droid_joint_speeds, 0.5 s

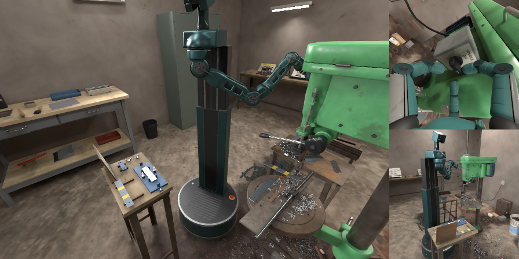R joints -113 53 93 -23 -89 88, -2 632 1287, 66 72 -21, 70 -49 52, 39, tips 0 -29 137, 23 13 137, -24 14 136. Torso joints 717. Base. Camera 981 446 1503, -77 -43 -47, -47 88 -4

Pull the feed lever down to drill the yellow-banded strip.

[-0.06, -0.01, 0.06, -0.05, -0.06, 0.01, 0.77, 0.000, 0.005, -0.001, 0.000, 0.000, 0.000, 0.002, -0.001, -0.001, 0.000, 0.000, 0.000, 0.000]
